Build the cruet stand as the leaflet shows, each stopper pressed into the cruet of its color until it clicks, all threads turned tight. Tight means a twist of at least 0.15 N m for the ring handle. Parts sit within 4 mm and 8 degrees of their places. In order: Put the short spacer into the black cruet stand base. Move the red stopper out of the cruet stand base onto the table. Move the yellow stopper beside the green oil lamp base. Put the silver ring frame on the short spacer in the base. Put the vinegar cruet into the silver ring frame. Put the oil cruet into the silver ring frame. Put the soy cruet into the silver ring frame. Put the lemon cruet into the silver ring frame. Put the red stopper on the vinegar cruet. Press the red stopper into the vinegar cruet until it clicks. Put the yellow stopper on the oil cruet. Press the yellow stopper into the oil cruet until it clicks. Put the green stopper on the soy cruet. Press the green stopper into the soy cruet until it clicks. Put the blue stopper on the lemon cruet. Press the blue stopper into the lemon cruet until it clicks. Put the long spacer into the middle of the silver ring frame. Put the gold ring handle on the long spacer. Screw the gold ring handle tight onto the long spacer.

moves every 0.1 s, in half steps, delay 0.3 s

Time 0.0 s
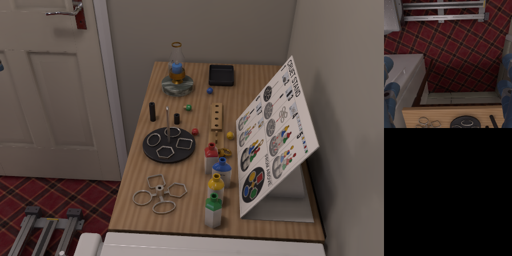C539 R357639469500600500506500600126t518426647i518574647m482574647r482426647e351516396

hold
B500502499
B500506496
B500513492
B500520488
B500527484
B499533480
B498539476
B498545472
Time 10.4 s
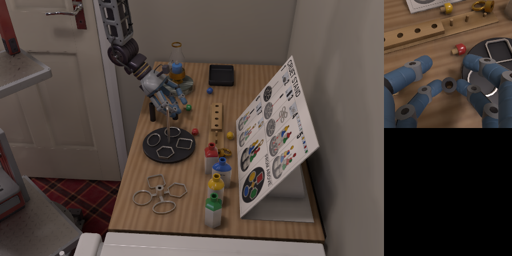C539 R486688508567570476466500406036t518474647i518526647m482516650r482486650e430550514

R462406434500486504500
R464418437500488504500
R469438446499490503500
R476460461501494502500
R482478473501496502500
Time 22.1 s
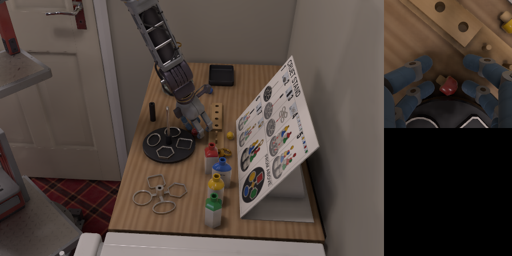C539 R504702499527594521562500421036t518474647i518526647m482526647r482474647e445558479

Rm500486500r500515500
Rm500487501r500514501
Rm500486500r500514500
Rm500486499r500515499
Rm500483497r500518497
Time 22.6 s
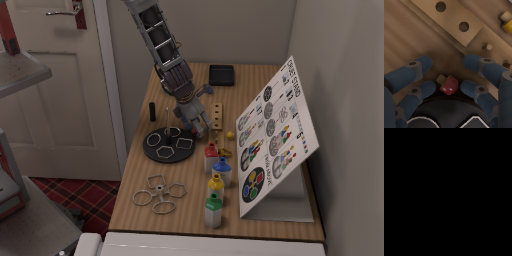C539 R504702499527594521562500421036t518474647i518526647m482521647r482479647e445558479

Rm500482496r500518496
hold
hold
hold
R503498501
R501490502500496500500
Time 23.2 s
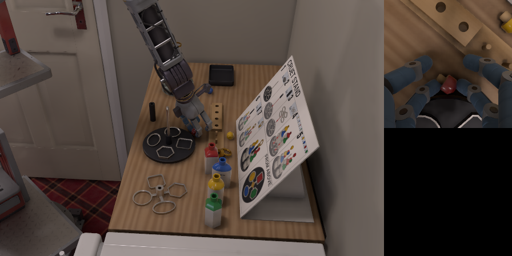C539 R504702499527594521562500421036t518474647i518526647m482517650r482483650e445558479

R501480506500486500500
R498476510500474500500
R496478513500460500500
R491482518500446500500
R487490522500432500500
R486498525500426500500
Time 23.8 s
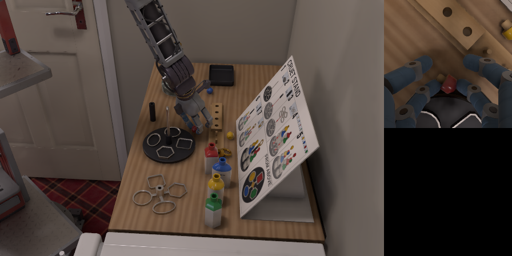C539 R504698500525594523569500427036t518474647i518526647m482518651r482483651e444556479

R486504525500424500500
R486502525500422500500
R486502525500422500500
R487502527501422502500
R487502527501424502500
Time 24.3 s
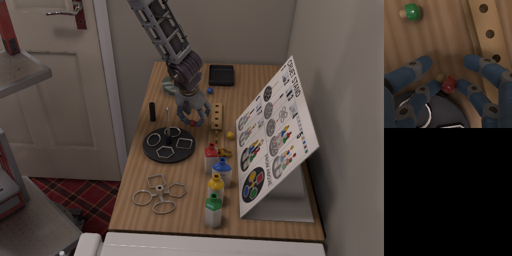C539 R501696505511594532595500469036t518474647i518526647m482518651r482483651e445557478

R487502527500424500500
R487506524500430500500
R488510521500436500500
R490514516500450500500
R495514512500466500500
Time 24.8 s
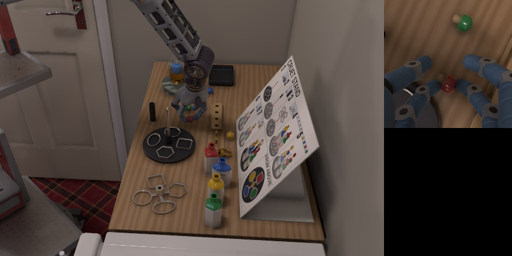C539 R496697512487594532593500536036t518474647i518526647m482518651r482483651e446564482

R496514506498482501500
R499510503500492500500
R498506501
hold
hold
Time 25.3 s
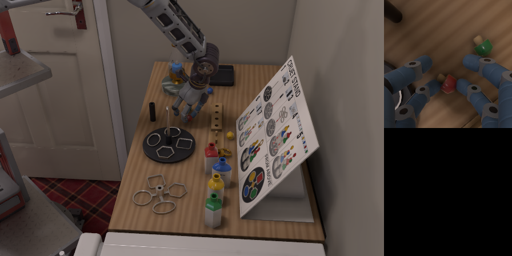C539 R494700516475594523568500574036t518474647i518526647m482518651r482483651e447571487

hold
R500502500
R500506500
R499510498
R499510498
R500500500
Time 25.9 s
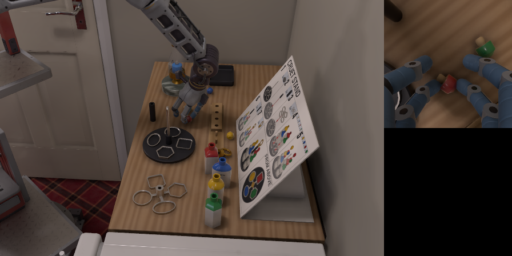C539 R493701516475594523567500574036t518474647i518526647m482518651r482483651e447572487

hold
hold
hold
R500500500
hold
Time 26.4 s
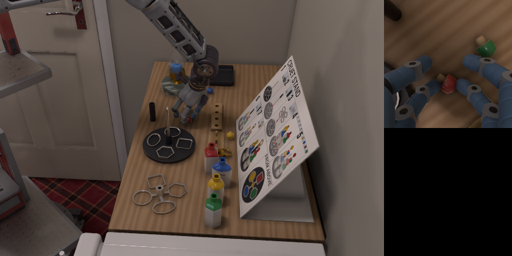C539 R493701516475594523567500574036t518474647i518526647m482518651r482483651e447572487

Rm500504500r500496500
Rm500507500r500493500
Rm500510500r500490500
Rr500491500
Rm500502498r500498498
Rm500498497r500501497
Rm500498497
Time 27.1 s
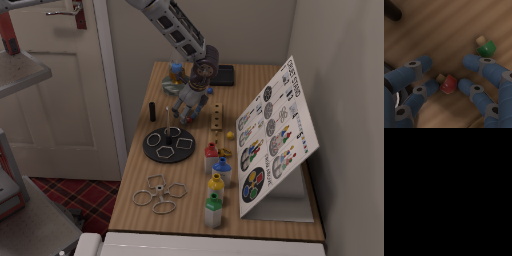C539 R493701516475594523567500574036t518474647i518526647m482523651r482477651e447572487

Rm500499498r500501498
hold
Rr500500499
Rm500501499
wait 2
R500492500498502501500t500498500i500502500m500504500r500496500
R503484501497504499500t500497500i500503500m500504500r500495500
R506476499496514497500m500504500
R511474495495528498500
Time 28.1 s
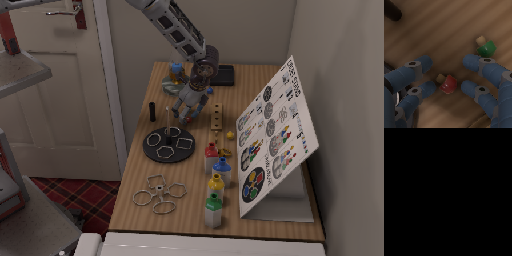C539 R493701516475594523567500574036t518474647i518526647m482525647r482476647e447572487

R518476487494548496500
R525482483493562495500
R529488481492574493500
R530492480492578493500
R530494480495582494500
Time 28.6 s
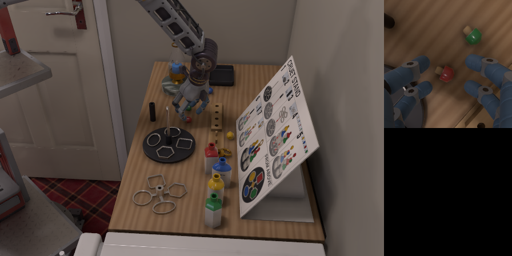C539 R497696515483595524583501555042t518471647i518529647m482529647r482471647e446566486

R532494479498582492500
R533494481502582490500
R532490479504582489500
R532492479506580490500
R532492479505576488500
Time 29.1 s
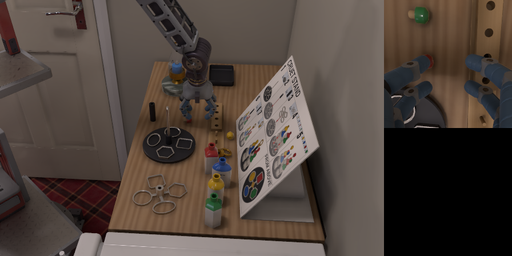C539 R505694510506597524599497489042t518471647i518529647m482529647r482471647e445559483

R531494482503566483500
R530492483500554478500
R530494483497542472500
R528494484494534470500
R528494484496534469500
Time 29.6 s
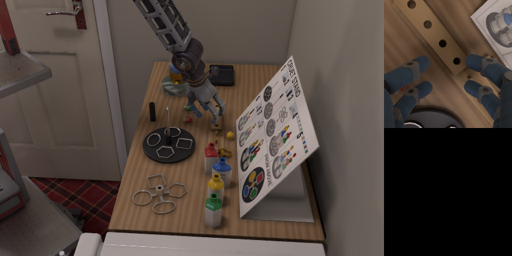C539 R514692505530594516572489432042t518471647i518529647m482529647r482471647e443554483

R529494481502540468500
R532496479512550467500
R533498481522558469500
R533500481529562468500
R532502479531562469500
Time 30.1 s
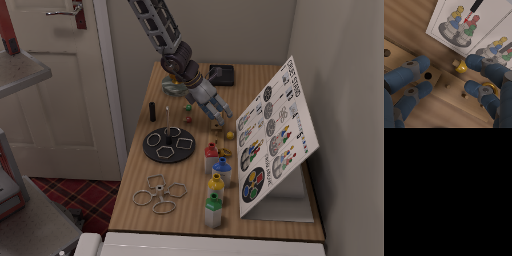C539 R522690499557582501539474412042t518471647i518529647m482529647r482471647e442555487

R525510483529552472500
R520514486522538478500
R512518492513522485500
R506516495507512492500
hold
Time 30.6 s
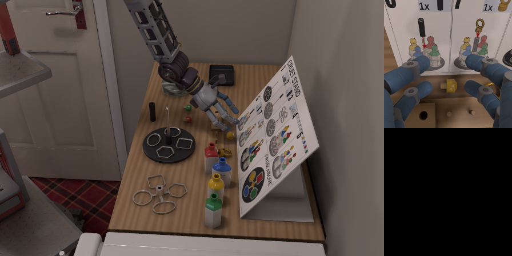C539 R531690494572568486487494401042t518471647i518529647m482529647r482471647e444562491

hold
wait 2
R500502500
R500506500
R500510500
R500512500500498500500
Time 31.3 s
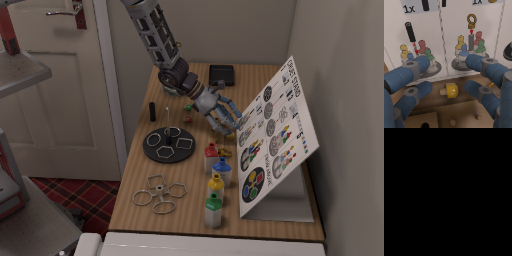C539 R532693493575564484479499402042t518471647i518529647m482529647r482471647e445567492

R500512500
R500510500
R500510500502500499500
R500510500
R502512499
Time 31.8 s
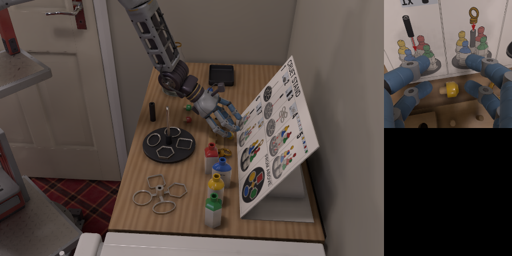C539 R532695493575564484480499402042t518471647i518529647m482529647r482471647e445569492

R500512500
R500512500
R500510500
R500510500
R500512500
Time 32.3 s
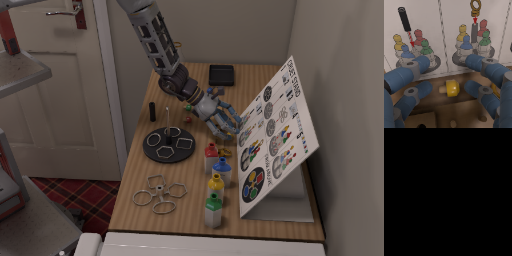C539 R532698493575564485480500402042t518471647i518529647m482529647r482471647e446572492

R500512500
R500512500
R500512500
R500512500
R500510500
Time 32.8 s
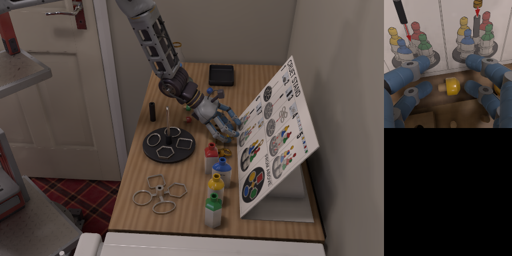C539 R532701493575564485480500402042t518471647i518529647m482529647r482471647e446574492

R500500500
hold
hold
hold
hold
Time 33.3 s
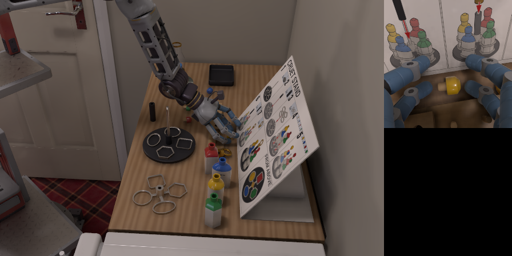C539 R532702493575564485480500402042t518471647i518529647m482529646r482471647e446575492

hold
R500498500
R500496500
R500494500
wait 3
Rm500490500r500510500
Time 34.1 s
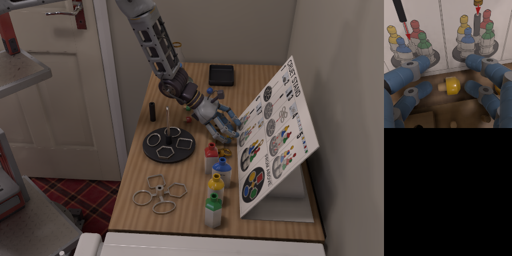C539 R532701493575564485480500402042t518471647i518529647m482529646r482471647e446575492

Rm500487502r500513501
Rm500487502r500514501
Rm500485500r500515500
Rm500483498r500516499
Rm500481496r500518497
Rr500519495
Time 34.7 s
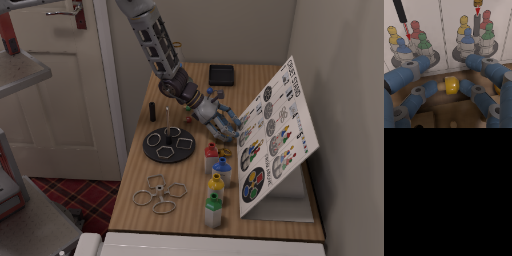C539 R532701493575564485480500402042t518471647i518529647m482521649r482479649e446575492

hold
hold
R502496499500498500500
R501484502499496498500
R499466507499488498500
R493452517499478498500
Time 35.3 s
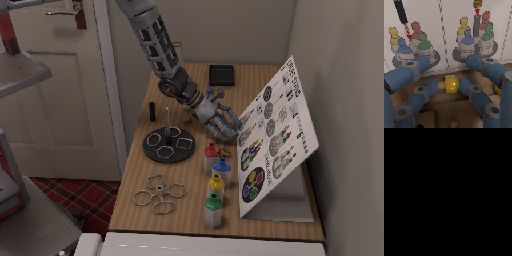C539 R532700493575564485480500402042t518471647i518529647m482520651r482480651e446574492

R486444530500464500500
R477446543500450500500
R466454557500438500500
R459466570500430500500
R453478580500426500500
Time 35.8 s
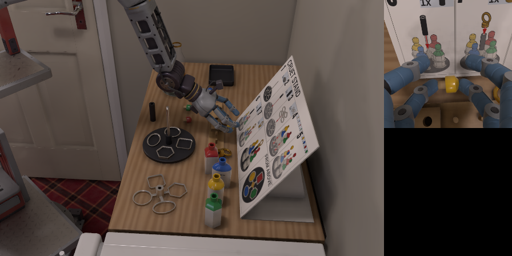C539 R531692497577564496495500400042t518471647i518529647m482520651r482480651e445565490

R450488583500422500500
R448496589501420502500
R449504590501418502500
R451516589503418501500
R454528586502418499500
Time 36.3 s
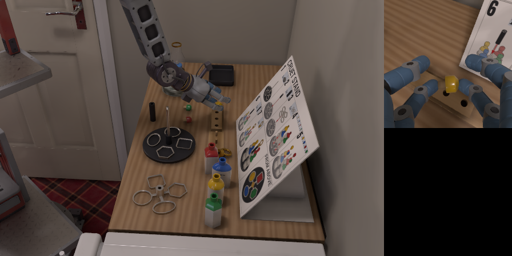C539 R521684513569563534545499411042t518471647i518529647m482520651r482480651e443556484

R455544576500422500500
R462552564498428501500
R471556544499444503500
R479552526499460503500
R487538513500476500500
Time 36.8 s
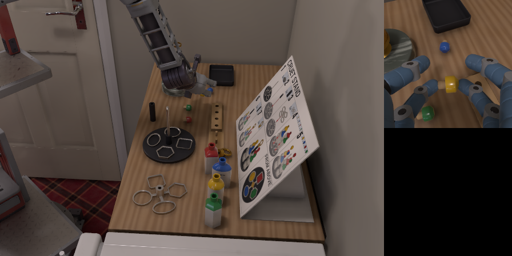C539 R506688538527563573594499466042t518471647i518529647m482520651r482480651e446565484

R495524507500488500500
hold
R500504500
hold
hold
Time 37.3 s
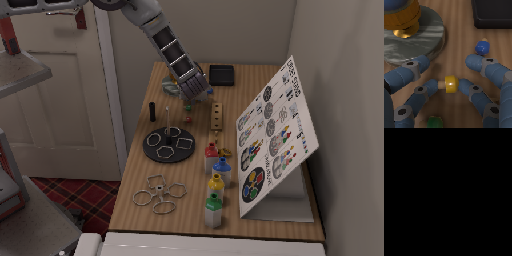C539 R501699545502564577600500497042t518471647i518529647m482520651r482480651e448580486

hold
R500502500
R500504500
R501508502
R501508502
R500500500
hold
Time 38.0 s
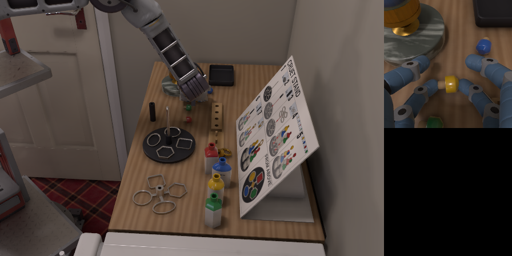C539 R501700545501564577600500498042t518471647i518529647m482520651r482480651e448581486

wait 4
Rm500491498r500509498
Rm500513500r500487500
Rm500517500r500483500
Rm500516499
Rm500507498r500493498
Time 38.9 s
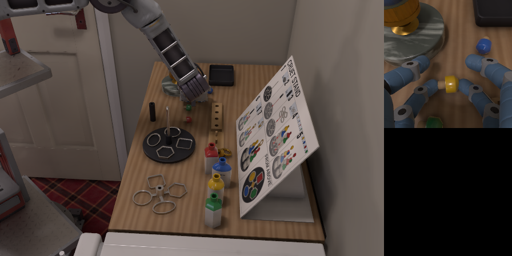C539 R501700545502564577600500498042t518471647i518529647m482520651r482480651e448581486

Rm500498497r500502497
Rm500495497r500505497
Rm500496498r500504498
Rr500502498
Rm500499499
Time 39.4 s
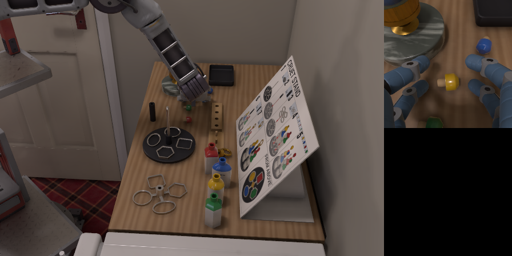C539 R501700545501564577600500498042t518471647i518529647m482535650r482465650e448581486

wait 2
R500490500t500501500i500499500m500499500r500501500
R499476498500502500500t500509498i500487497m500487497r500513497
R500452491500504500500t500502500i500498500m500498500r500502500
R496430479500506500500t500504499i500495499m500495499r500505499
R492408462502508499500t500498501i500504501m500504501r500497501
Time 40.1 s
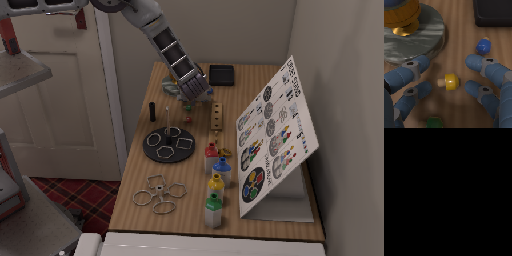C539 R501699545502564577600500498041t518472647i518529647m482529647r482471647e448581486

R485400443502512499500
R481400422502514499500
R478408411502516499500t500499500
R473420397503516501500
R471434389503516501500
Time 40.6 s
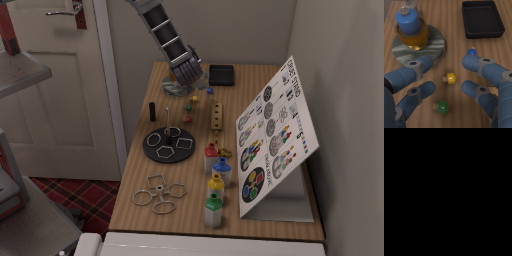C539 R499679536508564577599499490035t518475647i518525646m482525646r482475646e446561481

R469446381503514501500
R469458379502514499500
R469468375502516499500
R468478373502516499500
R469488370503516501500
